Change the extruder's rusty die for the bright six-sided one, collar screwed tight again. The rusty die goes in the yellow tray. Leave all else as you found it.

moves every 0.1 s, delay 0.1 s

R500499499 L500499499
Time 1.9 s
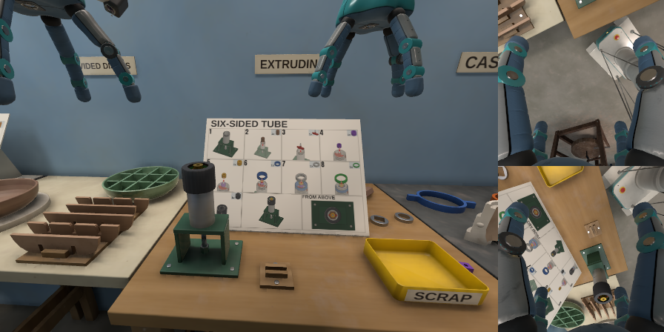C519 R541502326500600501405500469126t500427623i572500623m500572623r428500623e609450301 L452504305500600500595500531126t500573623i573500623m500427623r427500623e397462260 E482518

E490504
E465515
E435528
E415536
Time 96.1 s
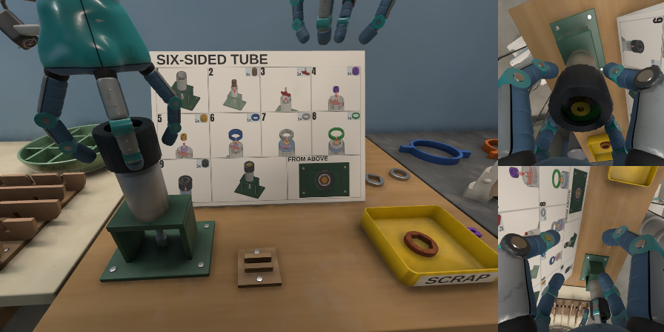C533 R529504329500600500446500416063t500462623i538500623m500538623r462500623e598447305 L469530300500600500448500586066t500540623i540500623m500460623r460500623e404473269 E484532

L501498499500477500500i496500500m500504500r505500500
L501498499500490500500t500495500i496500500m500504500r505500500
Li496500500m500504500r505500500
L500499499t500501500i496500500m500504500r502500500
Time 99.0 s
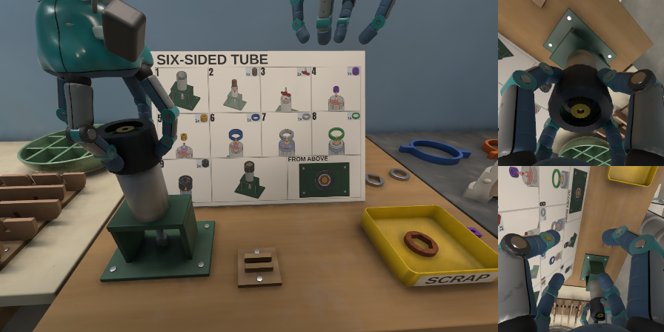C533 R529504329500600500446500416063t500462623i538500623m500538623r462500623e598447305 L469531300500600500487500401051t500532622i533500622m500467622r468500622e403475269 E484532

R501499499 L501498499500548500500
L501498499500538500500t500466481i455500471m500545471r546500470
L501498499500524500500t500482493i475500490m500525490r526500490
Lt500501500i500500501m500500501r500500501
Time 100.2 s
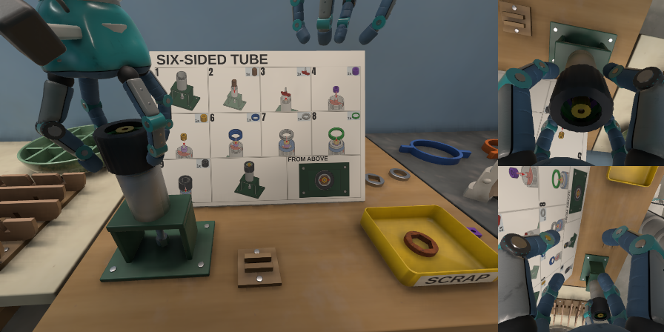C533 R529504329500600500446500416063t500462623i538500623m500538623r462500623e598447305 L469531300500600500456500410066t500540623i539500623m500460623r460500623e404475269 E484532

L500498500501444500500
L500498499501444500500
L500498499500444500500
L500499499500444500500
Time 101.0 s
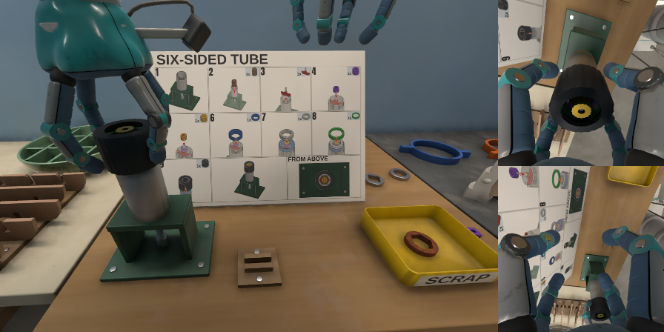C533 R529504329500600500446500416063t500462623i538500623m500538623r462500623e598447305 L469531300500600500593500464066t500540623i540500623m500460623r460500623e403475269 E484532

L501498499500445501500e500496500
L500498499501444500500
L500498499501444500500
L500499499500444500500
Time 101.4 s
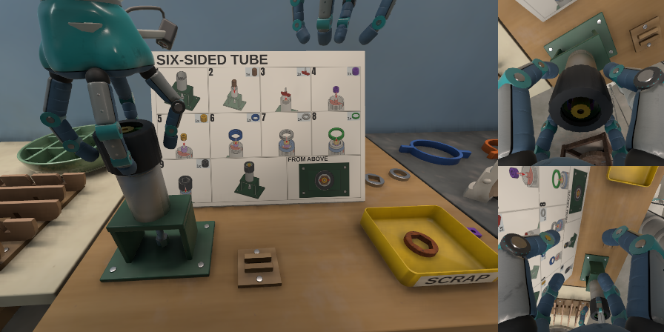C533 R529504329500600500446500416063t500462623i538500623m500538623r462500623e598447305 L469531300500600500594500534066t500540623i540500623m500460623r460500623e404474269 E484532

L501499499500444500500
L501499499500444500500
L500499499500445500500
L500498499500444500500
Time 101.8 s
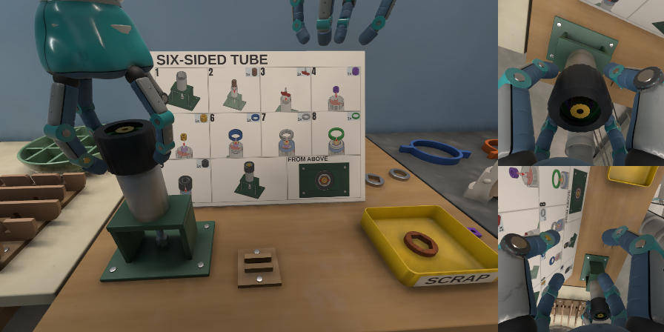C533 R529504329500600500446500416063t500462623i538500623m500538623r462500623e598447305 L469531300500600500528500596066t500540623i540500623m500460623r460500623e404474269 E484532

L500498499500444500500
L500499499500445501500i499500500m500501500r501500500
L500499499500452501500t500496500i495500500m500505500r505500500
L501498499501462500500
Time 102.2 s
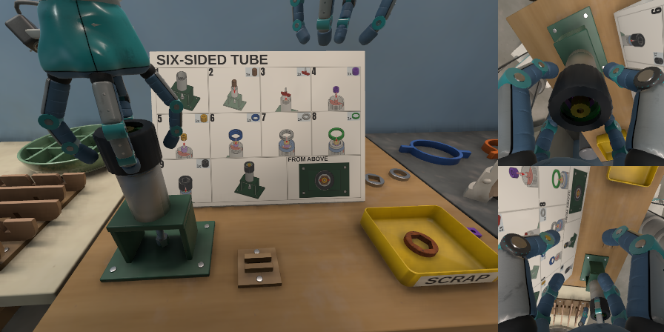C533 R529504329500600500446500416063t500462623i538500623m500538623r462500623e598447305 L469531300500600500449500586066t500540623i540500623m500460623r460500623e404475269 E484532

L501498499501477500500t500495500i495500500m500505500r505500500
L500499499500490500500t500496500i495500500m500505500r505500500
Lt500496500i500500501m500505500r505500500
Lt500500501i499500500m500501500r501500500
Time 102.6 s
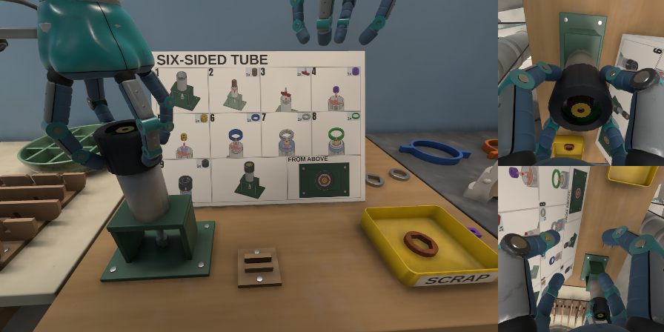C533 R529504329500600500446500416063t500462623i538500623m500538623r462500623e598447305 L469531300500600500421500561058t500536623i536500623m500465623r465500623e404474269 E484532

Lt500485495i477500492m500522492r522500492
L500499499500508500500t500471487i459500478m500540479r540500479
L500499499500519500500t500463479i451500466m500548466r548500466
L500498499500533500500t500465480m500547467r547500467
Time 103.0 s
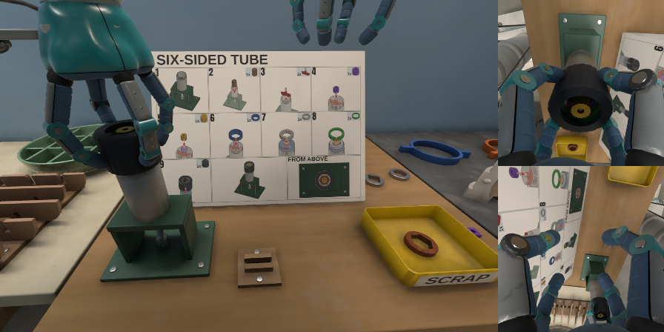C533 R529504329500600500446500416063t500462623i538500623m500538623r462500623e598447305 L469531300500600500426500567052t500533622i533500622m500467622r468500623e404475269 E484532

L500498499500546500500i453500468
L500498499500553500500m500547468
L500498499500555500500
L500498499500556500500
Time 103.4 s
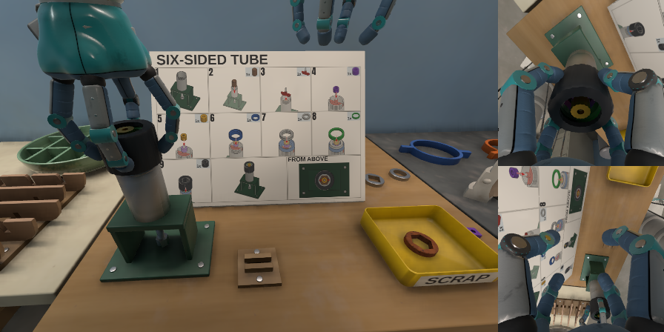C533 R529504329500600500446500416063t500462623i538500623m500538623r462500623e598447305 L469531300500600500485500599051t500532622i533500622m500467622r468500622e404475269 E484532

L500498499500556500500
L499498500500556500500
L499498500500556500500
L500498500500556500500
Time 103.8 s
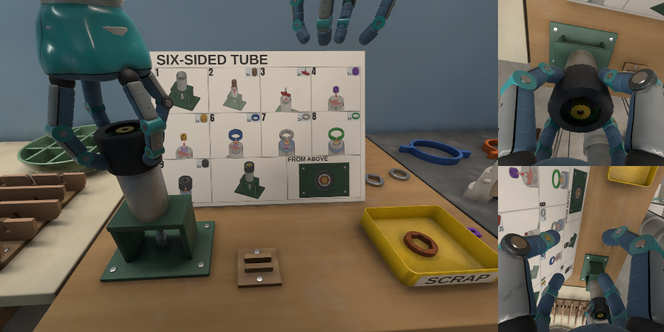C533 R529504329500600500446500416063t500462623i538500623m500538623r462500623e598447305 L469532300500600500554500584051t500532622i533500622m500467622r468500622e404475269 E484532

L500498500500556500500
L500498500500556500500
L500498500500556500500
L500498500500556500500
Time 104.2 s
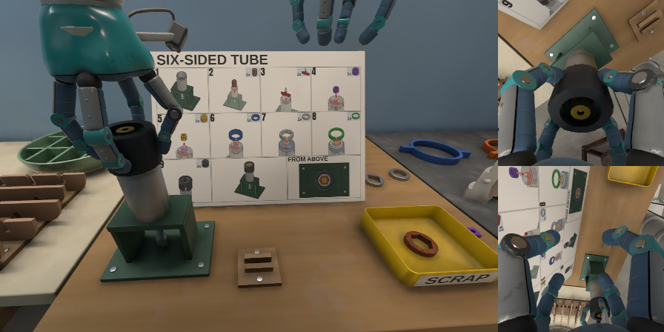C533 R529504329500600500446500416063t500462623i538500623m500538623r462500623e598447305 L469532300500600500600500506051t500532622i533500622m500467622r468500622e404475269 E484532

L500498500500555500500
L500498501500555500500
L500498501499556500500
L500498501499556500500
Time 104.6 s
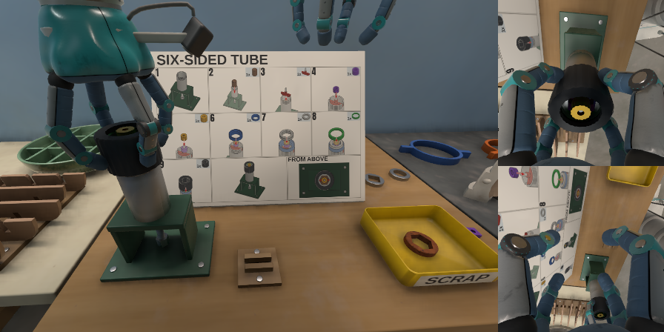C533 R529504329500600500446500416063t500462623i538500623m500538623r462500623e598447305 L469532300500600500579500439051t500532622i533500622m500468622r468500622e404475269 E484532

L501498500500556500500
L501498500500556500500
L501498500500556500500
L501498500500556500500
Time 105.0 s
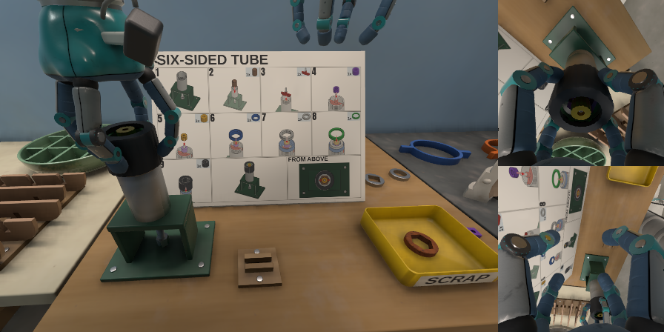C533 R529504329500600500446500416063t500462623i538500623m500538623r462500623e598447305 L469532300500600500498500400051t500532622i533500622m500468622r468500622e404475269 E484532

L501498500500556500500
L501498500499549500500
L501498500500537500500t500467482i455500470m500545470r545500470
L501498500500523500500t500483494i474500490m500526490r525500490
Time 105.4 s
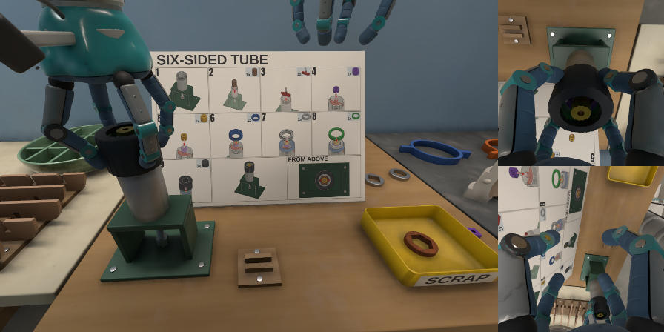C533 R529504329500600500446500416063t500462623i538500623m500538623r462500623e598447305 L469532300500600500430500428051t500532622i533500622m500468622r468500622e404475269 E484532

Lt500501500i500500501m500500501r500500501
L501498500500502500500t500502500i501500500m500499500r499500500
Lt500502500i502500500m500497500r498500500
L500499499500493500500t500502500i502500500m500497500r497500500
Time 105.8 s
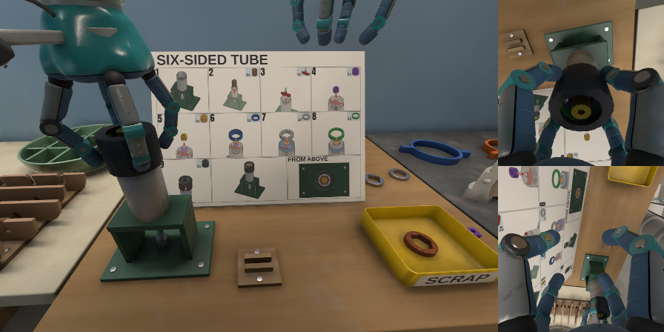C533 R529504329500600500446500416063t500462623i538500623m500538623r462500623e598447305 L469532300500600500421500439057t500536623i535500623m500466623r466500623e404475269 E484532

L500499499500482500500t500504500i504500500m500494500r494500500
L500499499500467501500t500505500i505500500m500495500
L500499499500454501500t500503501i504500500
L501498499500447500500i502500500
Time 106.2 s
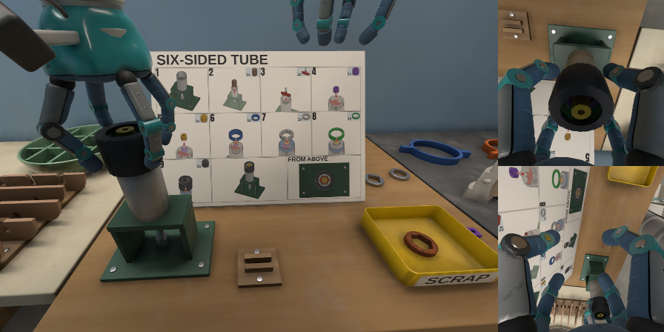C533 R529504329500600500446500416063t500462623i538500623m500538623r462500623e598447305 L469532300500600500447500415066t500540622i539500623m500461623r461500623e404475269 E484532

L500498499500444500500
L500499499501444500500
L500499499501444500500
L500499498500444500500
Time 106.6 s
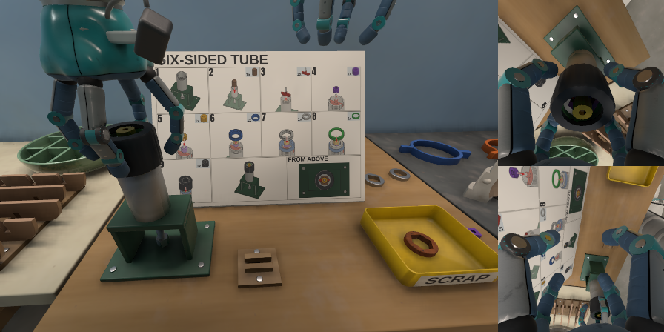C533 R529504329500600500446500416063t500462623i538500623m500538623r462500623e598447305 L469532300500600500526500403067t500540623i540500623m500460623r460500623e404475269 E484532

L500498499500444500500
L500498499500445500500
L500499499500445500500
L500499499500444500500
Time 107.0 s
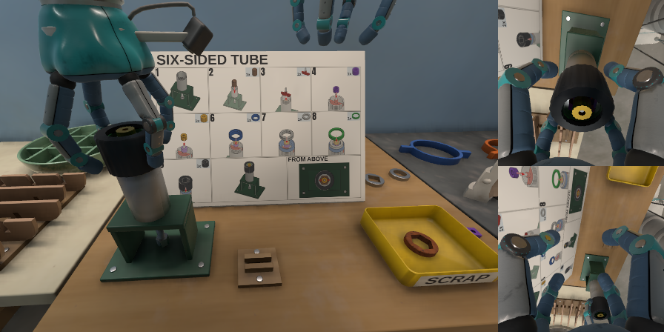C533 R529504329500600500446500416063t500462623i538500623m500538623r462500623e598447305 L469532300500600500589500454067t500540623i540500623m500460623r460500623e404475269 E484532

L500498499501444501500
L500498499501444501500
L501499499500444500500e500497500
L501499499500444500500
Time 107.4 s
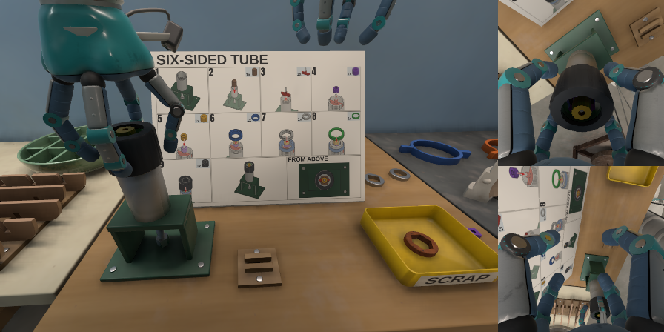C533 R529504329500600500446500416063t500462623i538500623m500538623r462500623e598447305 L469532300500600500594500535067t500540623i540500623m500460623r460500623e404475269 E484532

L500498499500444500500
L500499499500445500500
L500499499500445500500
L501499499501444500500
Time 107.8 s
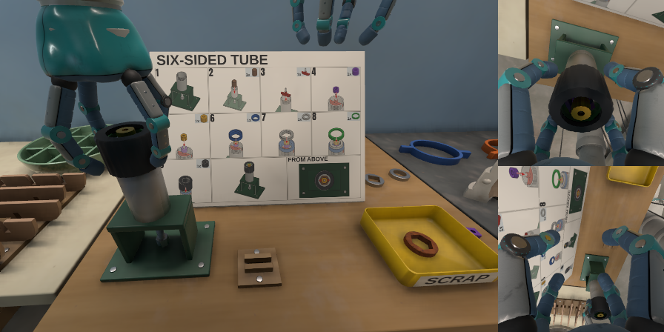C533 R529504329500600500446500416063t500462623i538500623m500538623r462500623e598447305 L469532300500600500538500592067t500540623i540500623m500460623r460500623e404475269 E484532

L501499499501444501500
L500498499500444500500
L500498499500444500500t500499500i499500500m500501500r501500500
L500499499500451500500t500495500i495500500m500505500r505500500
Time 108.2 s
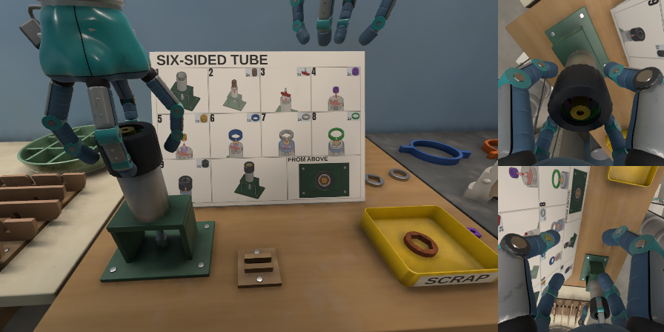C533 R529504329500600500446500416063t500462623i538500623m500538623r462500623e598447305 L469532300500600500457500590067t500540623i540500623m500460623r460500623e404475269 E484532

L501499499500463500500
L500498500500477500500t500494500i495500500m500505500r505500500
Lt500494500i495500500m500505500r505500500
L500499499t500494500i495500500m500505500r505500500
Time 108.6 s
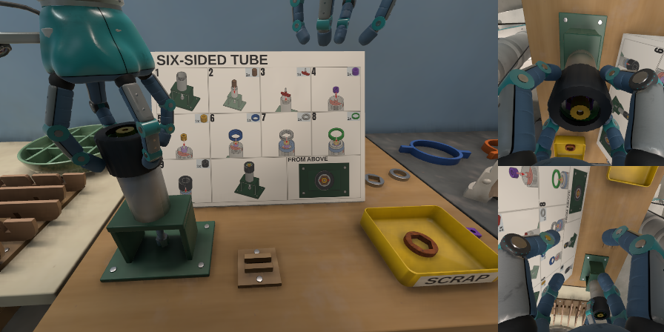C533 R529504329500600500446500416063t500462623i538500623m500538623r462500623e598447305 L469532300500600500421500561057t500535624i536500623m500464623r465500623e404475269 E484532

Lt500499500i499500500m500499500r505500500
Lt500490497i487500497m500513497r512500497
L501499499500507500500t500476490i467500486m500533486r532500486
L501499499500519500500t500464480i453500470m500547471r545500470
L501499499500535500500t500463477i452500466m500548466r547500466
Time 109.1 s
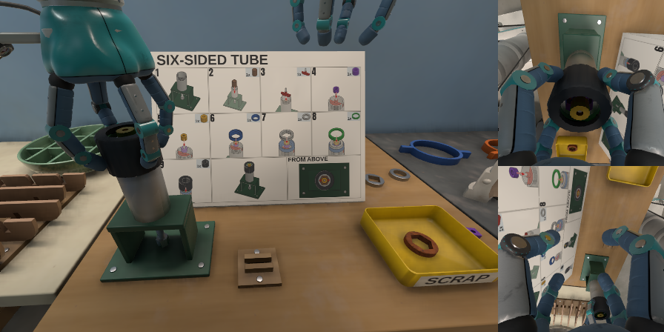C533 R529504329500600500446500416063t500462623i538500623m500538623r462500623e598447305 L469532300500600500426500567052t500532623i533500623m500467623r468500623e404475269 E484532

L501498499500549500500m500547467
L501498499500556500500t500464478i453500467r546500467
L501498499500558500500t500464479
L501498498500559500500r546500468
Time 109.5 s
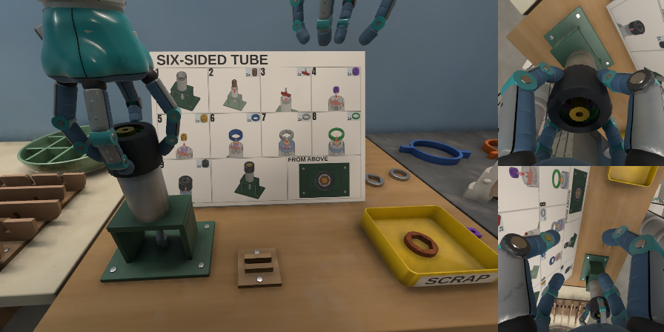C533 R529504329500600500446500416063t500462623i538500623m500538623r462500623e598447305 L469532300500600500488500599051t500531622i533500623m500467623r468500622e404475269 E484532

L501498498500559500500
L501498498500559499500
L501498498500559499500
L501498498500559500500
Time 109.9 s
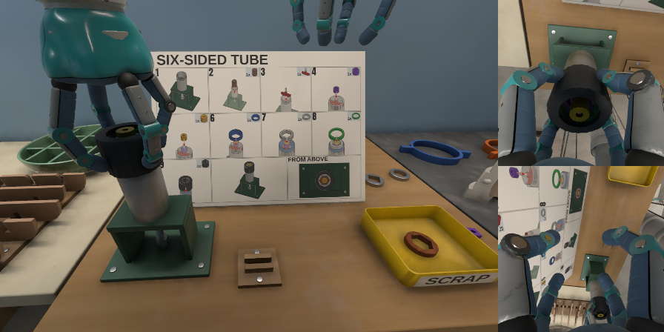C533 R529504329500600500446500416063t500462623i538500623m500538623r462500623e598447305 L470532300500600500569500573051t500531623i533500623m500467623r468500622e404475269 E484532

L501498498500559500500
L500498498500559500500
L500498499500559499500
L500498499499559500500
